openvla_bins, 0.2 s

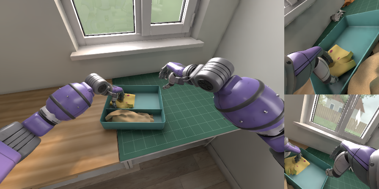R 96 -58 486, -31 44 84, -15 -90 41, 39, tips 15 20 124, 21 74 126, 4 74 125, -13 74 122. L -140 47 643, -4 76 65, -38 59 -71, 52, tips 15 -14 125, 21 -80 125, 4 -80 125, -12 -81 122. Base. Head 2 45. Camera 515, 0 -71 -71

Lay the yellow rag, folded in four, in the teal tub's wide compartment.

128 128 128 128 128 128 105 128 128 128 128 128 128 128 128 128 128 128 128 128 129 127 128 128 128 110 128 122 128 128 132 128 128 132 128 128 132 128 128 128 128 128 128
